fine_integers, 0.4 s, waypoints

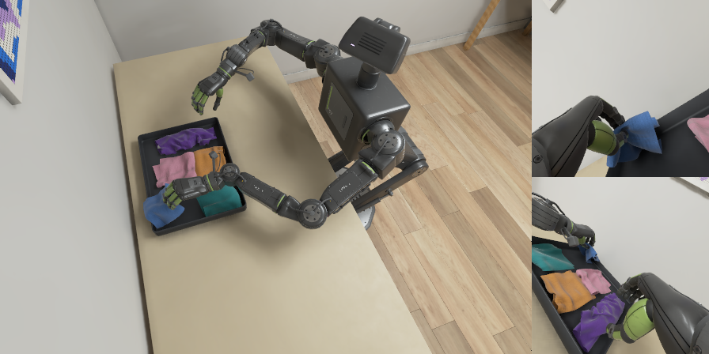R 527 -222 927, 37 17 -92, 83 39 40, 56, tips 15 12 124, 21 82 126, 4 83 125, -12 83 121, -27 85 109. L 742 81 873, 72 1 -69, -69 -2 -72, 1, tips 16 -40 122, 22 -55 125, 4 -56 125, -13 -50 122, -27 -53 110. Base. Camera 610 660 1835, -18 -49 -85, -94 33 0
52741,-22169,92670,15425,24262,5112,5557,1503,1174,12440,2079,8200,12572,402,8262,12538,-1240,8322,12143,-2743,8536,10898,74167,8149,87288,-17615,17296,-7452,101,1614,-3974,12225,2176,-5535,12508,436,-5616,12501,-1288,-5030,12212,-2732,-5293,10963,0,0,0

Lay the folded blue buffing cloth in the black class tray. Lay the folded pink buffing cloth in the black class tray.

52742,-22174,92666,15428,24262,5115,5607,1511,1141,12438,2083,8179,12572,400,8276,12533,-1244,8302,12142,-2752,8532,10924,72291,8189,86250,-17306,17284,-7710,0,1694,-5067,11797,2073,-4701,12192,464,-5247,12315,-1286,-5015,12207,-2721,-5366,10954,-15,13,1
